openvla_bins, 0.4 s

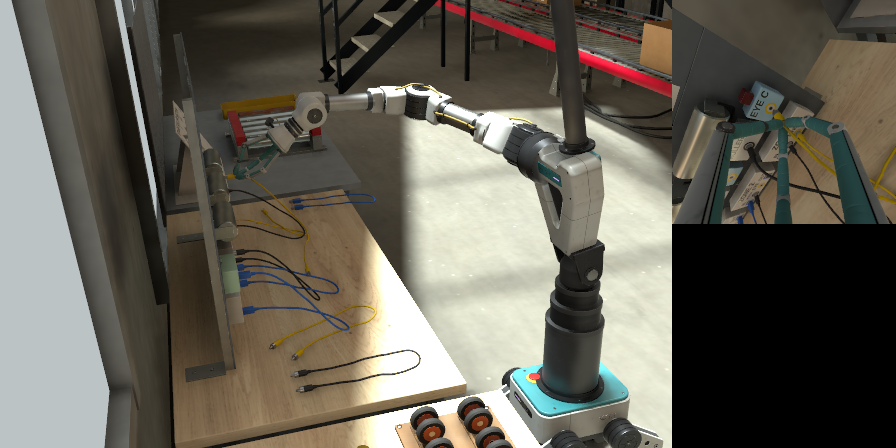R -295 -150 2165, -77 63 10, 60 66 46, 4, tips 0 -8 198, 8 3 199, -7 2 199. Base. Camera 986, -7 -90 -43

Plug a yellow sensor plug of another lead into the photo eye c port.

128 128 128 128 128 128 0 128 128 128 128 128 128 128 128 128 128 128 128
